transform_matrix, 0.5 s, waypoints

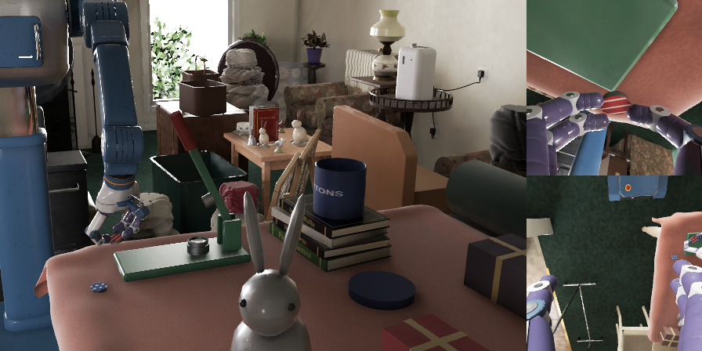R 547 -225 502, 0 0 -100, 0 100 0, 126, tips 0 -75 146, 12 74 147, -12 74 147. L 580 163 58, -35 -5 -93, 43 -90 -12, 20, tips 0 21 130, 12 -19 131, -12 -13 129. Camera 1815 -27 572, -88 37 -29, 39 92 1
right matrix: -1.000 0.000 -0.003 0.547 0.000 1.000 0.000 -0.225 0.003 0.000 -1.000 0.502; gripper: 0.126; thumb: 0.000 -0.075 0.146; index: 0.012 0.074 0.147; middle: -0.012 0.074 0.147
left matrix: 0.832 0.430 -0.352 0.580 0.443 -0.895 -0.048 0.163 -0.336 -0.116 -0.935 0.058; gripper: 0.020; thumb: 0.000 0.021 0.130; index: 0.012 -0.019 0.131; middle: -0.012 -0.013 0.129

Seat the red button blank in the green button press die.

right matrix: -1.000 0.000 -0.002 0.547 0.000 1.000 0.000 -0.225 0.002 0.000 -1.000 0.502
left matrix: 0.931 -0.140 -0.336 0.583 -0.079 -0.979 0.190 0.197 -0.355 -0.150 -0.923 0.066; gripper: 0.006; thumb: 0.000 0.018 0.128; index: 0.012 -0.014 0.129
